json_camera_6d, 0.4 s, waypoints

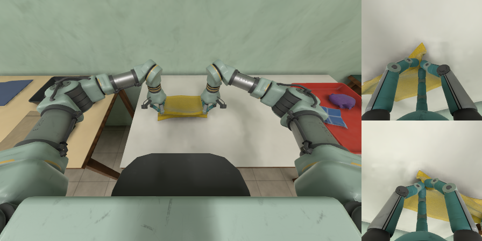R 147 -60 679, 0 57 82, -100 0 0, 1, tips 0 -1 147, 12 8 146, -8 6 145. L -119 -59 679, 0 57 82, -100 0 0, 7, tips 0 4 147, 12 -8 146, -13 -7 145. Base. Head 0 54. Camera 588, 0 -58 -82
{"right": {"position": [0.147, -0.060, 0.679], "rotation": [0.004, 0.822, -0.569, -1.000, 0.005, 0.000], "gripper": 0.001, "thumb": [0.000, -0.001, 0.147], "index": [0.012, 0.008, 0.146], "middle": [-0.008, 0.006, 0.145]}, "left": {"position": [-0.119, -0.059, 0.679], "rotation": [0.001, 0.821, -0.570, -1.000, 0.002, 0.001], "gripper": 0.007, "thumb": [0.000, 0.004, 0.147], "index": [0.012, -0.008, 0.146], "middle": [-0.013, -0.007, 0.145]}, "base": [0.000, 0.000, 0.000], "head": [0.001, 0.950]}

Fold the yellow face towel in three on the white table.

{"right": {"position": [0.148, 0.004, 0.594], "rotation": [0.003, 0.816, -0.578, -1.000, 0.003, 0.000], "gripper": 0.000, "thumb": [0.000, 0.008, 0.141], "index": [0.001, 0.000, 0.140], "middle": [0.000, 0.000, 0.140]}, "left": {"position": [-0.119, 0.004, 0.593], "rotation": [0.002, 0.816, -0.578, -1.000, 0.003, 0.000], "gripper": 0.000, "thumb": [0.000, -0.005, 0.142], "index": [0.001, -0.001, 0.141], "middle": [-0.004, -0.002, 0.141]}, "base": [0.000, 0.000, 0.000], "head": [0.001, 0.949]}
